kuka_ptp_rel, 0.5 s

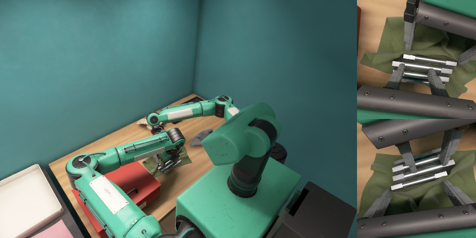R joints 86 32 -93 92 115 -98 -114, 510 -124 17, -52 4 -85, 8 100 0, 110. L joints 90 7 -94 110 74 -90 104, 461 -88 31, 25 0 -97, 0 -100 0, 50. Torso joints 549. Base. Camera -63 374 841, 56 -56 -61, -69 -72 3

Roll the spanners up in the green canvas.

R: PTP_REL {A1 1.24, A2 -1.94, A3 -0.69, A4 -4.97, A5 -1.98, A6 0.11, A7 -3.36}
R: GRIP(110.0)
L: PTP_REL {A1 0.03, A2 -0.01, A3 0.03, A4 -0.06, A5 0.06, A6 -0.01, A7 -0.06}
